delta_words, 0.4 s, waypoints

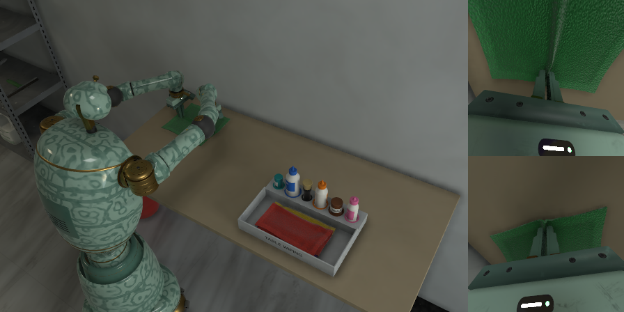R -211 1363 1592, 1 100 1, -63 1 -78, 6. L -370 1363 1720, -1 100 1, -64 0 -77, 6. Base. Camera 1379, -6 70 72, 100 8 0

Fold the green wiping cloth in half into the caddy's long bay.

R down 2 tipaway 0 close 6 L down 2 away 1 close 6 B500500500
